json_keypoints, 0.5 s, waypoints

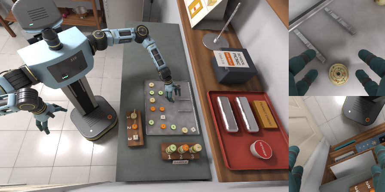R 302 -219 273, 0 0 -100, -39 92 0, 112, tips 19 -66 131, 19 66 131, -19 66 131, -19 -66 131. L 583 488 59, 64 4 -77, 6 -100 0, 64, tips 19 40 131, 19 -40 131, -19 -40 131, -19 40 131. Base. Camera 765 -105 1027, -31 38 -87, 68 73 8
{"right": {"points": [302.1, -219.0, 393.4, 327.3, -279.6, 273.3, 276.1, -158.3, 273.5], "thumb": [18.6, -65.9, 131.1], "index": [18.6, 65.7, 131.2], "middle": [-18.6, 65.8, 131.2], "ring": [-18.6, -65.7, 131.2]}, "left": {"points": [505.8, 482.4, 150.9, 585.2, 445.7, 58.7, 579.9, 529.4, 59.0], "thumb": [19.0, 40.4, 130.8], "index": [18.6, -39.8, 131.2], "middle": [-18.6, -39.9, 131.1], "ring": [-18.6, 39.7, 131.2]}, "base": [0.0, 0.0, 0.000]}

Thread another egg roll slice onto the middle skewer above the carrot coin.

{"right": {"points": [302.4, -218.8, 393.4, 327.4, -279.5, 273.3, 276.2, -158.2, 273.5], "middle": [-18.6, 65.7, 131.2]}, "left": {"points": [506.7, 479.8, 150.8, 586.1, 442.8, 58.6, 580.7, 527.2, 58.9], "thumb": [19.0, 40.5, 130.8], "index": [18.6, -40.4, 131.2], "middle": [-18.6, -39.9, 130.7], "ring": [-18.6, 40.0, 131.2]}, "base": [-0.2, 0.0, 0.000]}
